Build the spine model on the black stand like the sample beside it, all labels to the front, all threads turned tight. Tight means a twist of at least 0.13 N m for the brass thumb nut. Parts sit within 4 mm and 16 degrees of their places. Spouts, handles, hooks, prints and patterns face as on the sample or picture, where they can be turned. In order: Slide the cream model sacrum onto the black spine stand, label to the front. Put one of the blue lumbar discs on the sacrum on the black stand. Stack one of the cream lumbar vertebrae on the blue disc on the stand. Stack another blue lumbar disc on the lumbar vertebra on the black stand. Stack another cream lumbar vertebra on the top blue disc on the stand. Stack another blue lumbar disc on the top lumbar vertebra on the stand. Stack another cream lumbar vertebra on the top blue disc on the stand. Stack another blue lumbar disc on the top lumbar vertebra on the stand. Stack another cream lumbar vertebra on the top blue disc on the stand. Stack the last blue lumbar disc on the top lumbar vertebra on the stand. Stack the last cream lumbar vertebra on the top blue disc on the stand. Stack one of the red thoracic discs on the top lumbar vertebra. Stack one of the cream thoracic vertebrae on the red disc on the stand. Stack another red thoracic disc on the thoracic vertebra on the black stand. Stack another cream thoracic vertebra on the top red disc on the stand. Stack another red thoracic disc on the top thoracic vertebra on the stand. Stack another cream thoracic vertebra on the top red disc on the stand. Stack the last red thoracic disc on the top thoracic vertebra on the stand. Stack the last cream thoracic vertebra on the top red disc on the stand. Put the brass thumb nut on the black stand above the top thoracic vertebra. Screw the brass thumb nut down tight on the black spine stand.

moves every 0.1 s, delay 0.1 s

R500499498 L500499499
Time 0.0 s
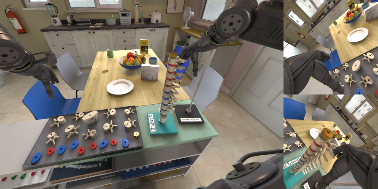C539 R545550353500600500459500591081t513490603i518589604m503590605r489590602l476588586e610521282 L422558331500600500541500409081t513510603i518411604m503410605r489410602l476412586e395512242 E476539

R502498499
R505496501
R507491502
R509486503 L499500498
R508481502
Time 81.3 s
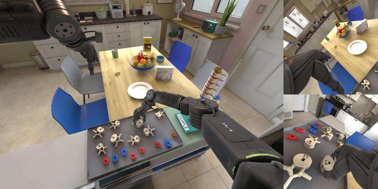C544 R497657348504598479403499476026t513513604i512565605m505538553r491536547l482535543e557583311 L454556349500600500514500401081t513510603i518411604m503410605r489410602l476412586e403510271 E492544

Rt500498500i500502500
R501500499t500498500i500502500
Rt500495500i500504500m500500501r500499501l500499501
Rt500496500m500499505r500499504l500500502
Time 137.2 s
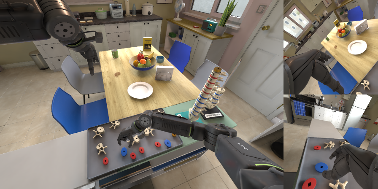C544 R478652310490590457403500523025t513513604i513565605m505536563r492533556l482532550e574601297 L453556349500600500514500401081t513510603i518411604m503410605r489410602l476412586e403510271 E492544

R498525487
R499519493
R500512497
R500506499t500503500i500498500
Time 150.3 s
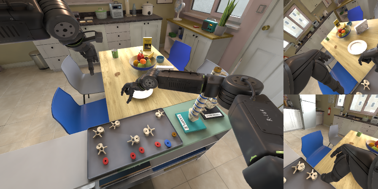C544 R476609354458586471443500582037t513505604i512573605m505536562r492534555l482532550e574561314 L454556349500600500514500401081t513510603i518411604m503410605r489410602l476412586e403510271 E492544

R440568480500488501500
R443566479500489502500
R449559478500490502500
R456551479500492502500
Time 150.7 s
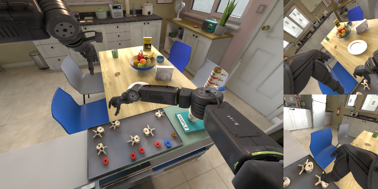C544 R457630348462586465432500574037t513505604i512573605m505536562r492534555l482532550e555575314 L454556349500600500514500401081t513510603i518411604m503410605r489410602l476412586e403510271 E492544

R466540482500494501500
R475530485
R485519489
R492510493
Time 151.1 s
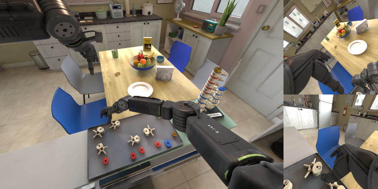C544 R445644343464585461426500568037t513505604i512573605m505536562r492534555l482532550e540585309 L454556349500600500514500401081t513510603i518411604m503410605r489410602l476412586e403510271 E492544

hold
hold
hold
R501500498500499500500
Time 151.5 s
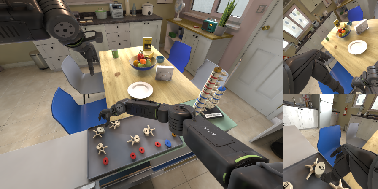C544 R442646341464585461426500568037t513505604i512573605m505536562r492534555l482532550e538587308 L454556349500600500514500401081t513510603i518411604m503410605r489410602l476412586e403510271 E492544

hold
hold
R501499499
hold
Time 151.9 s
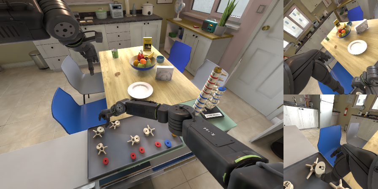C544 R442647341465585461426500567037t513505604i512573605m505536562r492534555l482532550e538587308 L454556349500600500514500401081t513510603i518411604m503410605r489410602l476412586e403510271 E492544

hold
R495506492500501500500e494501498
R490513486e489504495
R487521483500502501500e484510491
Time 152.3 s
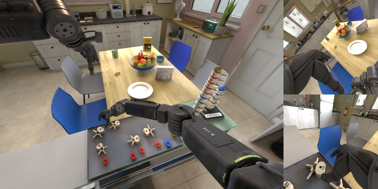C544 R442647341465585461426500567037t513505604i512573605m505536562r492534555l482532550e537587307 L454556349500600500514500401081t513510603i518411604m503410605r489410602l476412586e403510271 E492544

R489525485
R493524490
R497520494t500504500i500496500
R500513498500500500500t500507500i500494500
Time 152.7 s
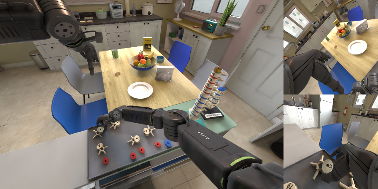C544 R438655337463585461427500568037t513506604i512573605m505536562r492534555l482532550e533591304 L454556349500600500514500401081t513510603i518411604m503410605r489410602l476412586e403510271 E492544

Ri500494500
Rt500505500i500494500
Ri500495500
Rt500499500i501499500
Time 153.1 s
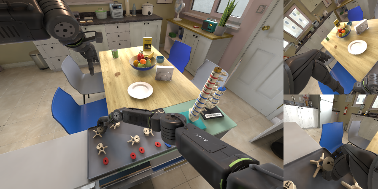C544 R438658337463585461427500568027t513512604i512567605m505536562r492534555l482532550e530593302 L454556349500600500514500401081t513510603i518411604m503410605r489410602l476412586e403510271 E492544

Rt500507500i501494500l500500499
Rt501514498i502487498m500500497r500500498l501500498
Rt501519497i502483497
Rr500500497l501501498
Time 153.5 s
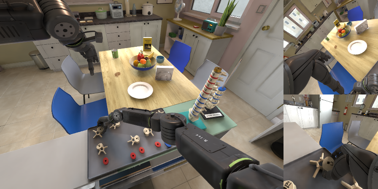C544 R438658337463585461427500568025t513513604i513565605m505536561r492534554l482532549e530593302 L454556349500600500514500401081t513510603i518411604m503410605r489410602l476412586e403510271 E492544

R501499498t501519497i501481496m500500497l501500498
R502498498r500500498
R504491497500502500500m500500497r500500498l500500498
R507484495500503500500m500500497r500500498l500500498
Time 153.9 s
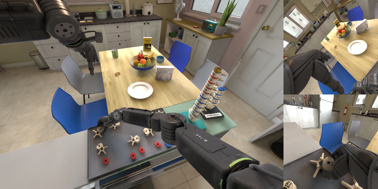C544 R438658336463585461427500568025t513514604i512565605m505537557r492534552l483533547e531593302 L454556349500600500514500401081t513510603i518411604m503410605r489410602l476412586e403510271 E492544

R511484492500506500500
R514489489500507500500m500500498r500500498l500500498
R516495487500508500500e521482515
R516498486500508500500e519487511
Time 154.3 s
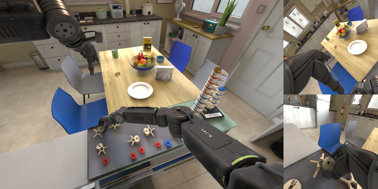C544 R441654335461585464431500573025t513514604i512565605m505537554r492533549l482533544e537589307 L454556349500600500514500401081t513510603i518411604m503410605r489410602l476412586e403510271 E492544

R516502485499508500500m500501499r500501499l500501499e520498504
R515506485499507501500e520510498
R511509489499505501500
R507510493t501514498i502486498
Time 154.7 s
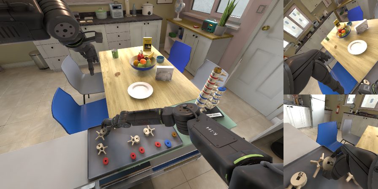C544 R445655331459585467438500578025t513514604i512565605m505537553r492534548l482534543e544587309 L454556349500600500514500401081t513510603i518411604m503410605r489410602l476412586e403510271 E492544

R503507497t500505500i501495500
R501505498500501500500t500499500i500501500
Rt500499500i500501500
Rt500498500i499502500
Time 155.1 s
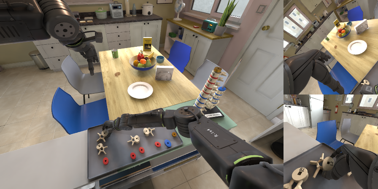C544 R446658330458584467439500579027t513512605i512567605m505538553r492534548l482534543e545590307 L454556349500600500514500401081t513510603i518411604m503410605r489410602l476412586e403510271 E492544

Rt500498500i500502500
Rt500495500i500505500m500499502r500499501l500500501
Ri501504500m500499505r500499503l500498502
Rt500497500m500500505l500499504
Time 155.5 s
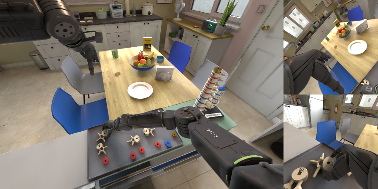C544 R446658330458585468439500579032t513509605i512570605m505537554r492534549l482534544e545591307 L454556349500600500514500401081t513510603i518411604m503410605r489410602l476412586e403510271 E492544

Rm500500505r500500505
Rm500500504r499501504
R502499499m500500504l500500501
R503499499r500500502l500500501
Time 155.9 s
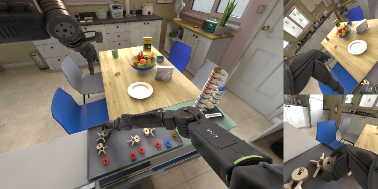C544 R446658330458585468439500579035t513507605i513572605m505537560r492534554l482533547e545590307 L454556349500600500514500401081t513510603i518411604m503410605r489410602l476412586e403510271 E492544

Rl500500501
Rr500500501l501500501
Rl501500501
Rl500500502
hold
Rl500500501
R502496499
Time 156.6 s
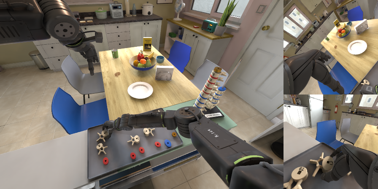C544 R447658330458585468439500579035t513507605i513572605m505537562r492534556l482533550e546590307 L454556349500600500514500401081t513510603i518411604m503410605r489410602l476412586e403510271 E492544

R502488499500499500500
R502481500500496498500
R502477501500492495500
R501476503500488491500
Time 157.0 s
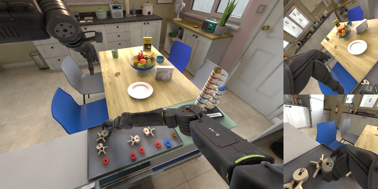C544 R447654330459585467438501578035t513507605i513572605m505537562r492534556l482533550e547589308 L454556349500600500514500401081t513510603i518411604m503410605r489410602l476412586e403510271 E492544

R500476504499486489500
R500477505500483489500
R500478506501481492500
R500482507502478496500
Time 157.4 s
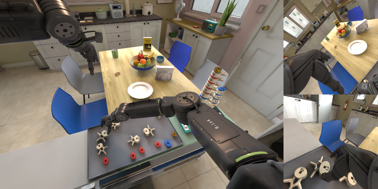C544 R448648332474589462427508568035t513507605i513572605m505537562r492534556l482533550e542577313 L454556349500600500514500401081t513510603i518411604m503410605r489410602l476412586e403510271 E492544

R501487508503478500500
R501493507503478503500
R502500506503478507500
R502505505503480509500
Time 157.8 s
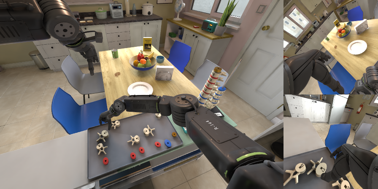C544 R448644335484590459413507549035t513507605i513572605m505537562r492534556l482533550e540579312 L454556349500600500514500401081t513510603i518411604m503410605r489410602l476412586e403510271 E492544

R502508503502483507500
R501507500502487504500
R501505499
hold
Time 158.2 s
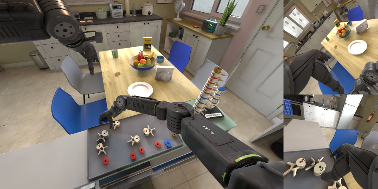C544 R448646336486590458406500533035t513507605i513572605m505537562r492534556l482533550e536585308 L454556349500600500514500401081t513510603i518411604m503410605r489410602l476412586e403510271 E492544

hold
hold
hold
R499506491
R496513484500501500500e498505497
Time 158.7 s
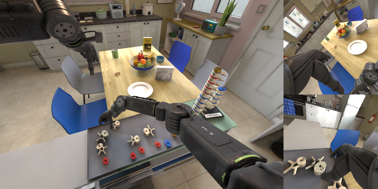C544 R448647336486590458405500531035t513507605i513572605m505537562r492534556l482533550e535586308 L454556349500600500514500401081t513510603i518411604m503410605r489410602l476412586e403510271 E492544

R495521482
R496525484
R498524490500501500500
R500519493t500502500i500497500
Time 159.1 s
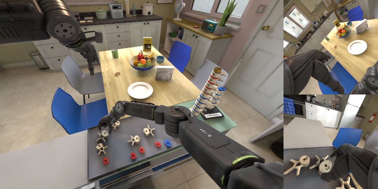C544 R446654331486590458405500532035t513507605i513572605m505537562r492534556l482533550e534588306 L454556349500600500514500401081t513510603i518411604m503410605r489410602l476412586e403510271 E492544

R501512497t500504500i500495500
R501507499i500495500
Rt500504500i500495500
Rt500504500i500495500
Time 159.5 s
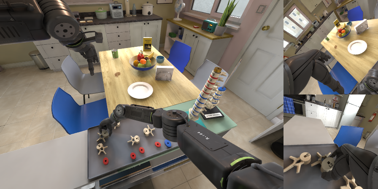C544 R446658330486590458405500532030t513510605i513567605m505537562r492534556l482533550e532591304 L454556349500600500514500401081t513510603i518411604m503410605r489410602l476412586e403510271 E492544

Rt500504500i500495500
Rt500504500i500495500
hold
Rt500511498i501490498m500500498r500500498l500500498
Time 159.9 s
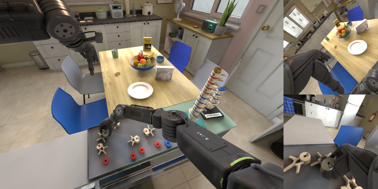C544 R446658330486590458405500532026t513512605i513564606m505537562r492534556l482533550e531591304 L454556349500600500514500401081t513510603i518411604m503410605r489410602l476412586e403510271 E492544

Rt501518497i502483496m500500497
Ri502483496r500500497l501500498
R502497499t501520496i502481495m500500497l501501498
R502490499500503500500r500500498
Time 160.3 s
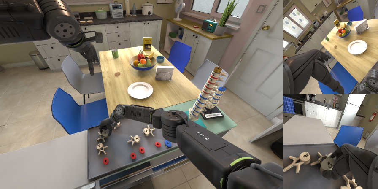C544 R446658330486590458405500532023t513513605i513562605m505537560r492534553l482533548e531591304 L454556349500600500514500401081t513510603i518411604m503410605r489410602l476412586e403510271 E492544

R503482501500507500500m500500497r500500498l500500498
R508472507500513500500r500500498l500500498
R513465513500518500500e533471522
R519460517500521500500m500500498r500500498l500500498e536462524
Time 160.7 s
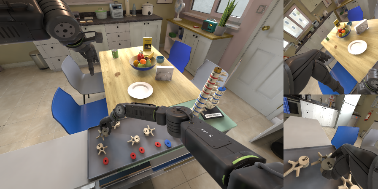C544 R447653332483590460408500540023t513514605i512562605m506537556r492534551l482533545e536589307 L454556349500600500514500401081t513510603i518411604m503410605r489410602l476412586e403510271 E492544

R522458519499522501500e534455523
R525456520499522501500e534453519
R528454522499522501500m500500498r500501498l500501499e531449516
R536447525499524500500
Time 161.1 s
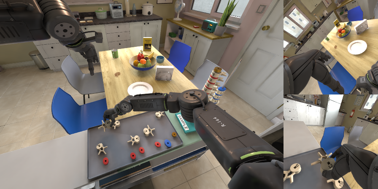C544 R453640338474590465420500561023t513514605i512562605m506537555r492534549l482533544e547575314 L454556349500600500514500401081t513510603i518411604m503410605r489410602l476412586e403510271 E492544

R544440529499526500500
R552436530499527500500
R557435529500527501500
R560436528500527500500
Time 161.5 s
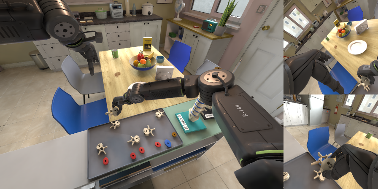C544 R466622348465590474440500580023t513514605i512562605m506537553r492535548l482534543e560557317 L454556349500600500514500401081t513510603i518411604m503410605r489410602l476412586e403510271 E492544

R563438526500527500500
R566440525499526500500e552467481
R568442524499526500500e549469478
R570444522499525500500e547471475
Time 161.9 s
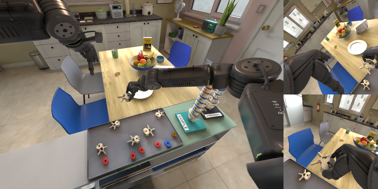C544 R486602357458590485465500594023t513514605i512562605m506537553r492535548l482534543e577546313 L453556349500600500514500401081t513510603i518411604m503410605r489410602l476412586e403510271 E492544

R572446520500524500500t500519496m500501499r500501499l500501499e544476473
R574448518500524500500e542480471
R576450516500523499500e540483469
R577452515499523499500
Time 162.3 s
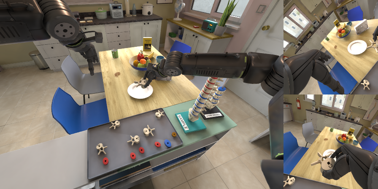C544 R508586364455589496491499600023t512514605i512562605m506538552r492535547l482535542e592537305 L453556349500600500514500401081t513510603i518411604m503410605r489410602l476412586e403510271 E492544

R579454514499523499500
R580456513499523500500
R581458511499522500500e529496469
R583461510499522500500e526497470
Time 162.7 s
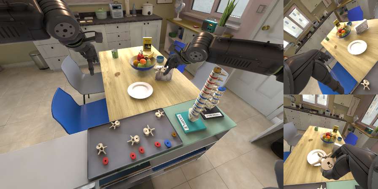C544 R532571370456589507515500599024t512514605i512562605m506538552r492535547l482535542e604534294 L453556349500600500514500401081t513510603i518411604m503410605r489410602l476412586e403510271 E492544

R584463508499521499500e523499472
R585466507500521499500e520501474
R586468506500521499500
R587472505500522499500
